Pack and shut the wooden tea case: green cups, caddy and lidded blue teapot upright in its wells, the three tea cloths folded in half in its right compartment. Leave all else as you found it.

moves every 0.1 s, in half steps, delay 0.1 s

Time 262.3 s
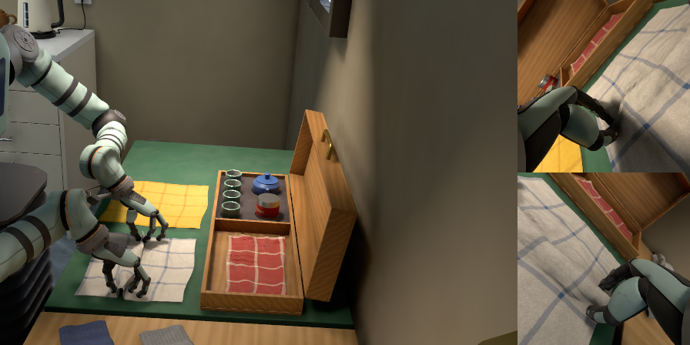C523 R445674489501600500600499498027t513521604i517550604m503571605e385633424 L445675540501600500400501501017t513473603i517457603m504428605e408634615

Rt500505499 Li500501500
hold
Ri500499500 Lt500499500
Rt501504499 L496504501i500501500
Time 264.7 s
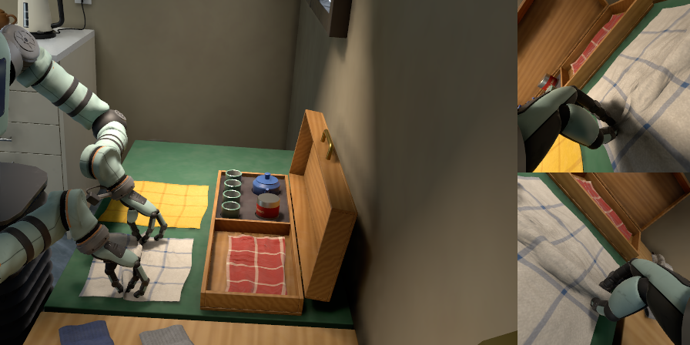C523 R445675489502600500600498498008t514532602i518543603m503561604e385633424 L445674540501600500400501501009t513470603i518460604m504437605e408634615

R496500501t501516493i499489495m501491498 L496500501t502480491i498515493m500510498
R498500500i498489495m500494499 Lt502479491i497516492m500505499
Rt501516493i498488495 L498500500t502479491i497517492m500504500
Rt502517493i498487495m500496500 Lt503478490i498517491m500503499
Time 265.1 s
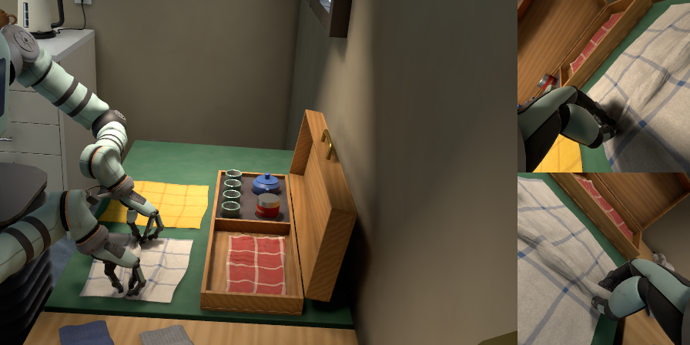C523 R445675489501600500600499498002t514534601i520543603m504553603e385633424 L445675540500600500400500501003t513469603i518460605m504447603e408634615

L498502502t503477490i497518491m500503500
Rt502517493i494487495m500496500 Lt503476489i497519489m500503499
Rt502518492i495486494m500496499 Li497519490
R498502500m500495499 Lt503476489
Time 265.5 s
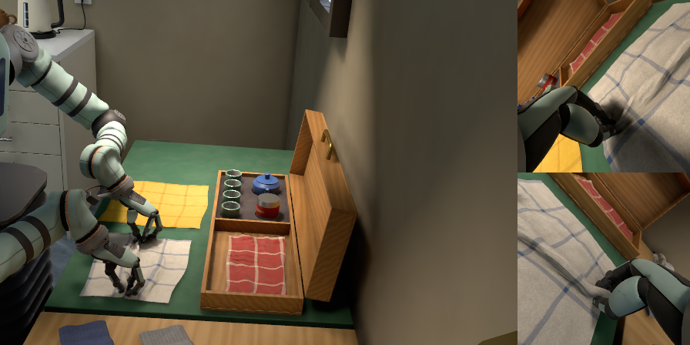C523 R445675489501600500600499498000t512535602i520542604m504551603e385633424 L445675540500600500400500501001t513468603i518460605m504450602e408634615

Rt503519491i496484492 Lm500501500
Ri498483492 Lm500501500
Ri499482492m500495498 Lt503475489
Rt505520491 Lm500501500
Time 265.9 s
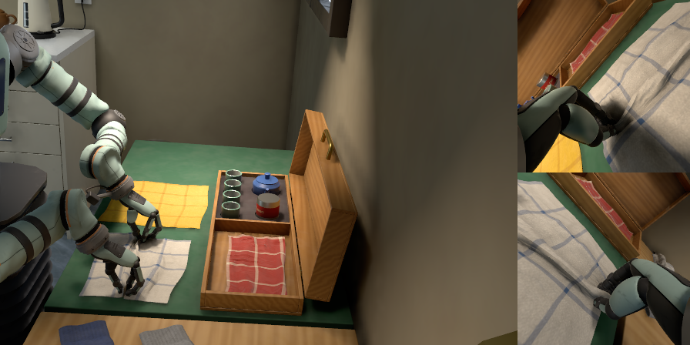C523 R445674489501600500600499498000t511534602i518542605m504550603e385633424 L445675540500600500400500501000t513468603i518460605m504451602e408634615

hold
Rt505522490i498482491m500495498 Lm500501500
hold
hold
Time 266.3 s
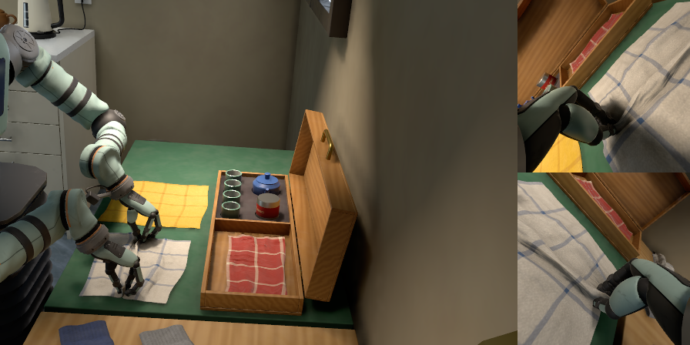C523 R445674489501600500600499498000t511533603i518542605m503549603e385633424 L445675540500600500400500501000t513468604i518459605m504452602e408634615

hold
R500498498 L500498500
R500492498 L500490500
R500478500 L502476502
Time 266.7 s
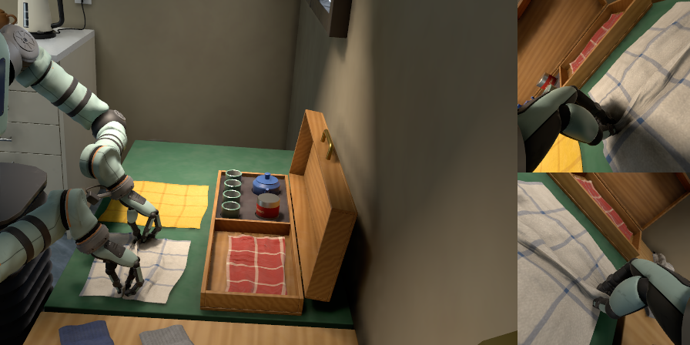C523 R445674489500600500600500498000t511533603i518542605m503549603e385633423 L445674540500600500400500501000t513467604i518459605m504452602e408634615

R500464500t505523489 L500464502
R502454502498500500500 L500456502500502500500
R504452501 L504452501m500501500
R511452502 L511452504
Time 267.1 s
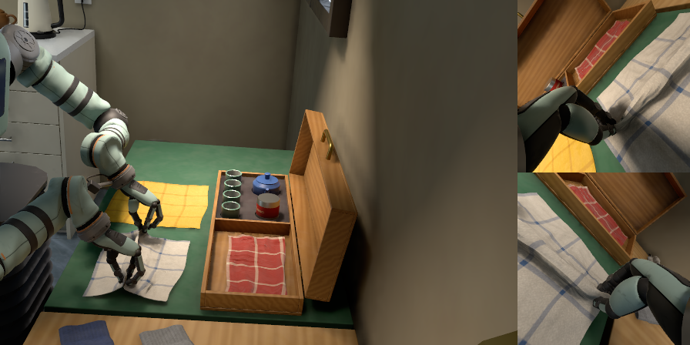C523 R446665489500600500600500498000t511534603i518542605m503549603e388631424 L446665540500600500400500502000t513467604i518459605m504452602e409633614

R517454505500498502500 L517454505e520478497
R523456506i498481490 L521456507502498500500t503475488e522476498
R527458506 L526460508
R529460505 L530462507500498500500
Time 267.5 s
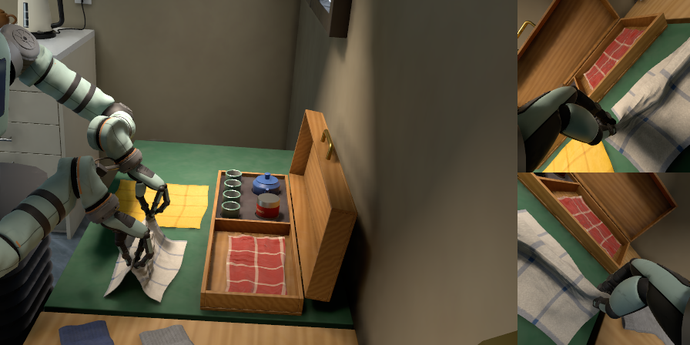C523 R451656490499600500600501499000t511534603i518542605m503549603e395628425 L451656542500600500400500501000t512467604i518459605m504453602e413628614

R529462505500498498500 L530462507
R533464505 L532466507
R537468504 L535468504500498498500
R537472502 L537470504
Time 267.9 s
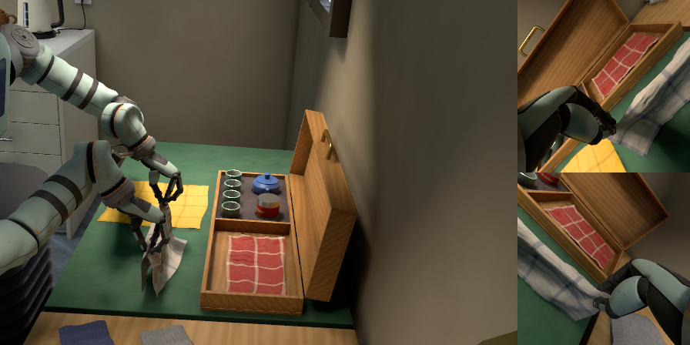C523 R459649491500600500600500500000t511534603i518542605m503549603e401624428 L459649543500600500400500500000t513467604i518459605m504453602e417623613

R539474502500498500500 L539472502
R541474502 L539474502500500500500
R540476500 L539476502
R536480500 L537478502
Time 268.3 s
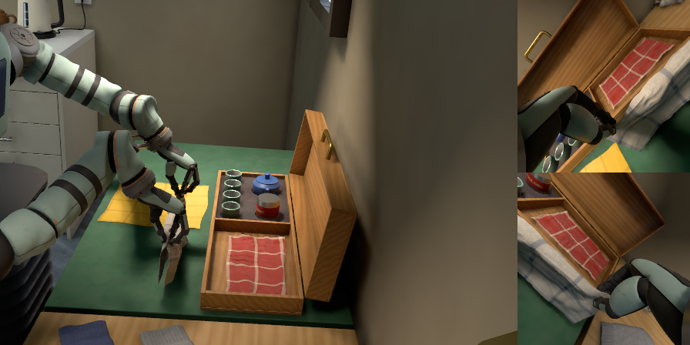C523 R468644491499600500600501501000t511534603i518542605m503549603e407620430 L468643543500600500400500500000t513467604i518459605m504453602e421619611

R531482501 L531482501
R520484501 L520486501
R512490500 L511490502500498498500
L502494502
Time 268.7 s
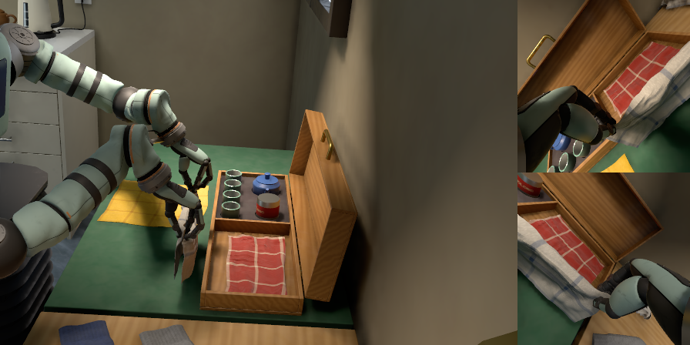C523 R474641491499600500600501501000t511534603i518542605m503549603e410619432 L473641543500600500400500499000t512467604i518459605m504453602e422616610

L498496502500500500500
hold
hold
L498498500
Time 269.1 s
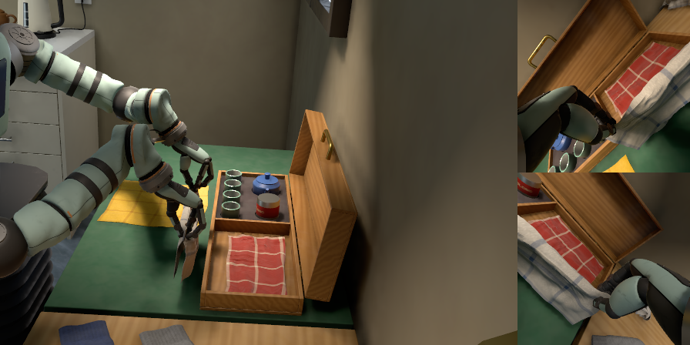C523 R474641491500600500600500501000t511534603i518542605m503549603e410619432 L474641543500600500400500499000t512467604i518459605m504453602e422616610

R498496500
hold
hold
hold
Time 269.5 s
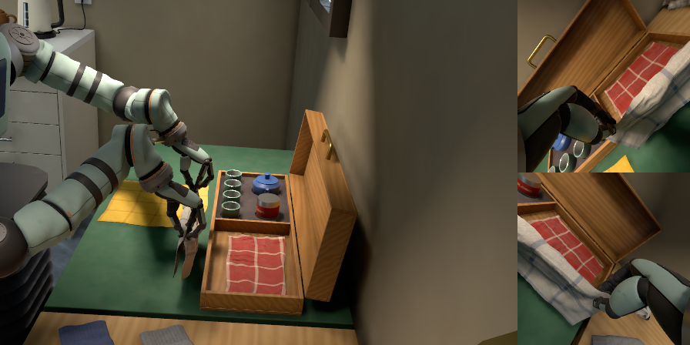C523 R474641491500600500600500501000t511534603i518542605m503549603e410619432 L474641543500600500400500499000t512467604i518459605m504453602e422616610

hold
hold
hold
hold
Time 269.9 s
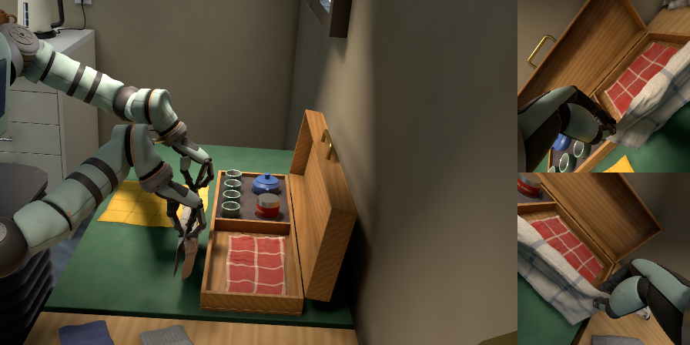C523 R474641491500600500600500501000t511534603i518542605m503549603e410619432 L474641543500600500400500499000t512467604i518459605m504453602e422616610

hold
hold
R500498500 L500498502
R504500501 L505500503
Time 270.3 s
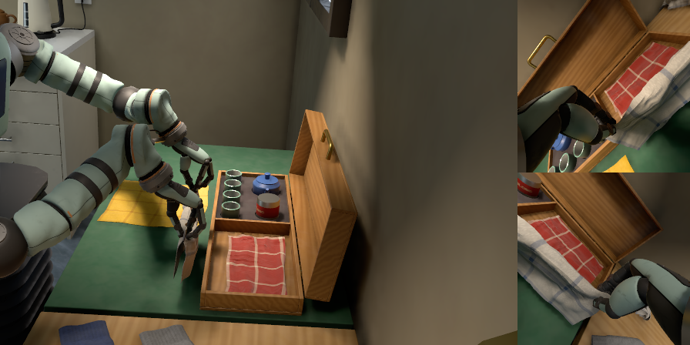C523 R474641491500600500600500501000t511534603i518542605m503549603e410619432 L474641543500600500400500499000t512467604i518459605m504453602e422616610

R510504500500498498500 L511504502500500498500
R516506501 L516506501
R520508501500500498500 L519508503500500498500
R523510502 L523510502499500496500
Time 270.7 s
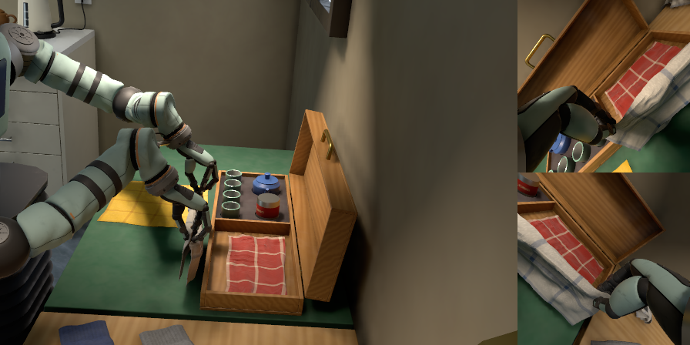C523 R478643492501600500600499501000t511534603i518542605m503549603e411619434 L478643543501600500400501499000t512467604i518459605m504453602e422616609

R523510502499500496500 L523512502
R524510500 L523512502500500498500
R524510500 L523510502501500496500
R522510500501500496500 L525510502
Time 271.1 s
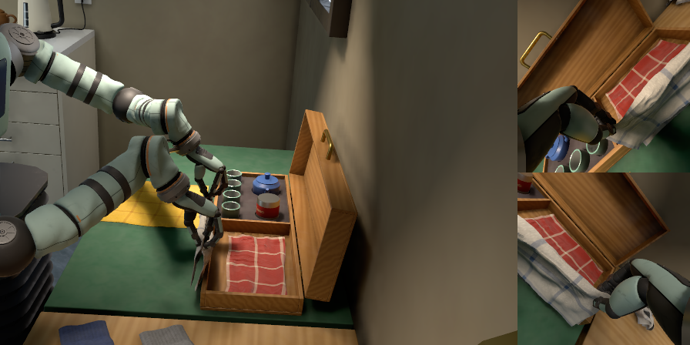C523 R484646492502600500600498501000t511534603i518542605m503549603e412620437 L483646543503600500400503499000t512467604i518459605m504453602e423616608

R522510500 L525512502499500496500
R523510502499500496500 L523512502499500496500
R525510502499500494500 L523512502499500496500
R524510500501500494500 L523512502499500494500
